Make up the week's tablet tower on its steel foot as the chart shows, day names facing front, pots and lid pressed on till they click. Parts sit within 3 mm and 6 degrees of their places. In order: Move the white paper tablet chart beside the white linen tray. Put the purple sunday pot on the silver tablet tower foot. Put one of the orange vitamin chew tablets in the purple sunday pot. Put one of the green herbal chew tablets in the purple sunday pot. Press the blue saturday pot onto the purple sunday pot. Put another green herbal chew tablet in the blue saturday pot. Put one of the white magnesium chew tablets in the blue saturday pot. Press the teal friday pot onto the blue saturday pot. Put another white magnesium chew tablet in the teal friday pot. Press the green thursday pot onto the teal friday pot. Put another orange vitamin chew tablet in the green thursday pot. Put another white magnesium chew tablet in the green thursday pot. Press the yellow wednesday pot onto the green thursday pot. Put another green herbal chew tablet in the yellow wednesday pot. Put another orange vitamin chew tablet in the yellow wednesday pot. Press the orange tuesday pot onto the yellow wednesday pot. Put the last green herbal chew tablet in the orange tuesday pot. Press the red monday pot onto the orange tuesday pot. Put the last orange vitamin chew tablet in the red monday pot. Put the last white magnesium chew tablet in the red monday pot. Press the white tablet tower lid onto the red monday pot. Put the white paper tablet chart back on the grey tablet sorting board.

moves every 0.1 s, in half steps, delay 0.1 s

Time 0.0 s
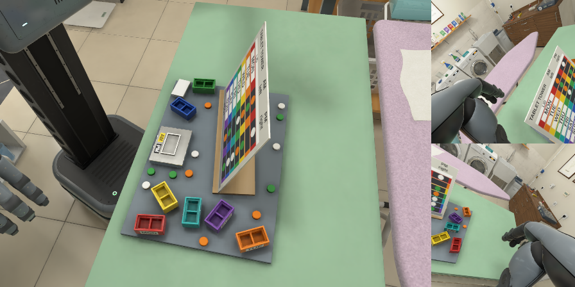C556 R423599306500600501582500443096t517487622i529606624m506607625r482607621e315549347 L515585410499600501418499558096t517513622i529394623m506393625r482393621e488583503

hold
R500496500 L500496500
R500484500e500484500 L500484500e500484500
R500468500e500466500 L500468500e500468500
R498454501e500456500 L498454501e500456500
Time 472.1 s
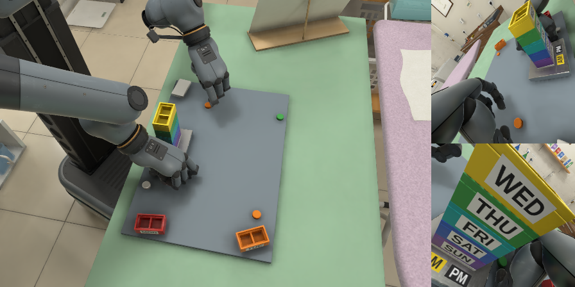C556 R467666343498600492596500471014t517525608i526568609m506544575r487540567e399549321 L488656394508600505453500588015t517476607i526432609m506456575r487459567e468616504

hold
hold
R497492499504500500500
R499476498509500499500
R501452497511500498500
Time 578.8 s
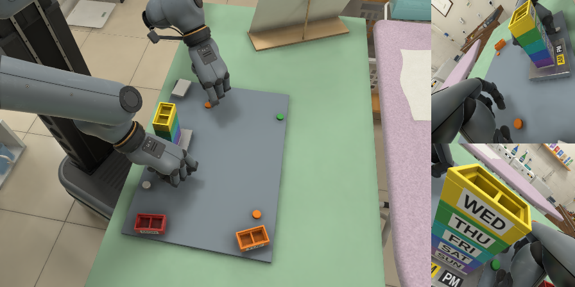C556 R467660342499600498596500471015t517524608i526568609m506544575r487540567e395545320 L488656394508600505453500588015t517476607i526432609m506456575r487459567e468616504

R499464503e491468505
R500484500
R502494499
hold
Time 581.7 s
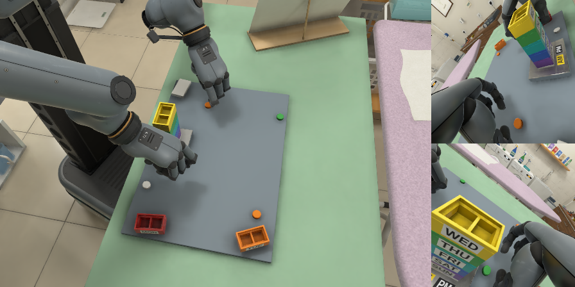C556 R467654342499600499596501471015t517524608i526568609m506544575r487540567e393539321 L488656394508600505453500588015t517476607i526432609m506456575r487459567e468616504

R498554501491500501500
R498544501493500500500
R499528503496500500500
R498518501
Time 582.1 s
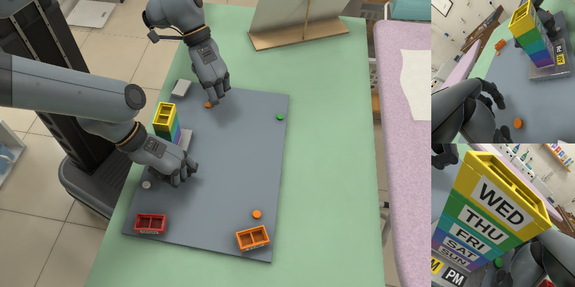C556 R467665343497600493596500471015t517524608i526568609m506544575r487540567e398547321 L489656394508600505453500588015t517476607i526432609m506456575r487459567e468616504

R498514501
R500510500498500501500
hold
hold
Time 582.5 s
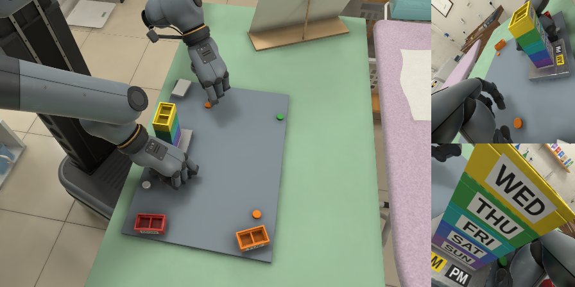C556 R467666343497600491596500471014t517525607i526568608m506544575r487540567e399549321 L488656395508600505453500588015t517476607i526432609m506456575r487459567e468616504

R499494498506500499500
R499476498510500497500
R499450498511500496500
R497436499511500496500
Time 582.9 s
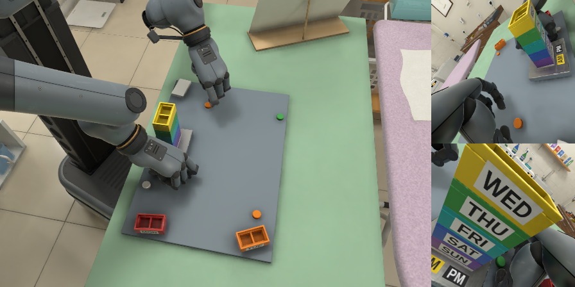C556 R467665343498600495596500471015t517524608i526568609m506544575r487540567e397547321 L489656394508600505453500588015t517476607i526432609m506456575r487459567e468616504

R497446499e481454504
R500464500e492466507
R501482502
hold
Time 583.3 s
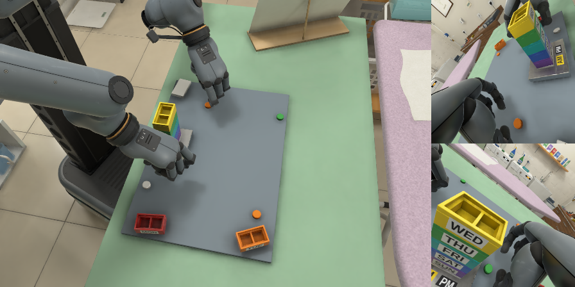C556 R467653343500600500596499471015t517524608i526568609m506544575r487540567e392539321 L488656394508600505453500588015t517476607i526432609m506456575r487459567e468616504

hold
hold
R500516500497500502500
R503534501492500502500
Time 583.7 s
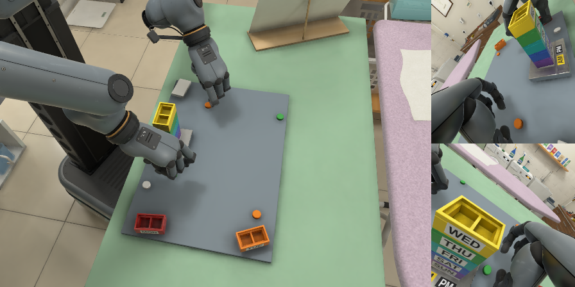C556 R467653343500600500596500471015t517524608i526568609m506544575r487540567e392538321 L488656394508600505453500588015t517476607i526432609m506456575r487459567e468616504

R503548501490500503500
R503554501490500503500
R500544500492500502500
R498528501494500501500
